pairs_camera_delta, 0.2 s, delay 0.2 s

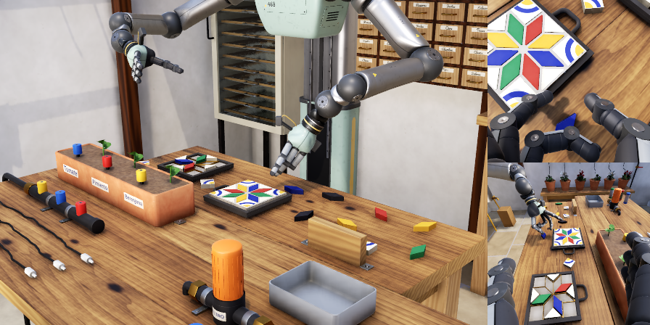R -265 -285 1890, 61 52 -60, -76 16 -63, 126, tips 0 -75 145, 23 74 147, 0 74 147, -23 74 147. L 100 16 1736, -57 76 32, 9 -33 94, 37, tips 0 28 145, 23 -103 128, 0 -27 147, -23 22 98. Base. Camera 646, -2 -95 -32

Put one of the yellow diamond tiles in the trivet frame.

R: position x=+0 y=+0 z=+0 | L: position x=+79 y=+18 z=-58 rotation rx=-0.1 ry=-10.3 rz=-3.1 grip=+1 thumb thumb_x=+0 thumb_y=+0 thumb_z=+0 index index_x=+0 index_y=+0 index_z=+0 middle middle_x=+0 middle_y=+0 middle_z=+0 ring ring_x=+0 ring_y=+0 ring_z=+0 | base forward=+0 left=+0 turn_left=+0.0
